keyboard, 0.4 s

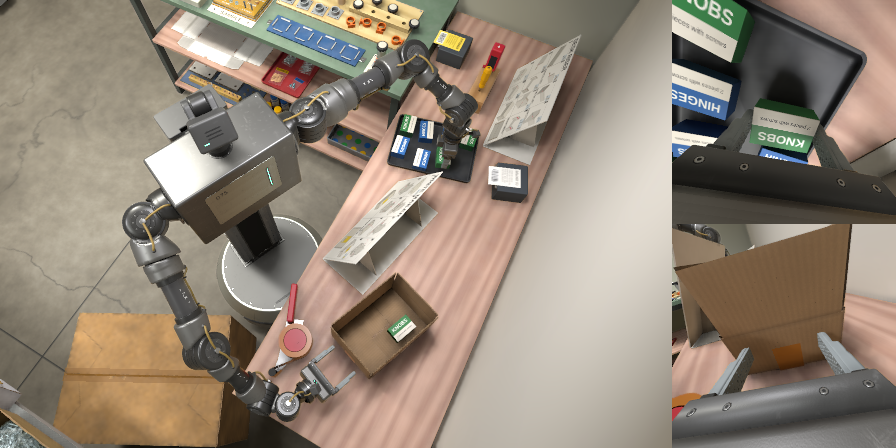R -15 1478 151, 75 23 62, 64 0 -77, 90. L 381 1510 906, 0 100 0, -14 0 -99, 78. Base. Camera 2342, -2 92 38, 100 2 0

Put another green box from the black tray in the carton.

L> d56 r70 s61 k5 e4 l6 x4
